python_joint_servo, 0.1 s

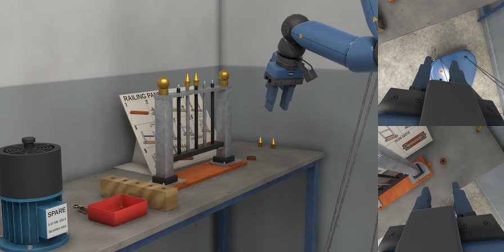R joints -1 -3 115 -10 -84 22, 511 -250 293, 46 -17 -87, -38 -93 -2, 44. L joints -21 -31 137 3 -84 -8, 306 117 279, 33 -18 -93, -48 -88 0, 38. Torso joints 822. Base. Camera -434 1479 483, 60 -78 -17, -79 -61 -1
right.servo_j([-0.012, -0.047, 2.006, -0.179, -1.473, 0.378])
right.gripper.move(0.044)
left.servo_j([-0.363, -0.537, 2.383, 0.052, -1.461, -0.136])
left.gripper.move(0.038)
torso.move(0.822)
base.move(0.000, 0.000, 0.000)

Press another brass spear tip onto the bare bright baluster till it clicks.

right.servo_j([0.099, -0.109, 1.980, -0.159, -1.371, 0.336])
left.servo_j([-0.364, -0.537, 2.383, 0.051, -1.461, -0.135])
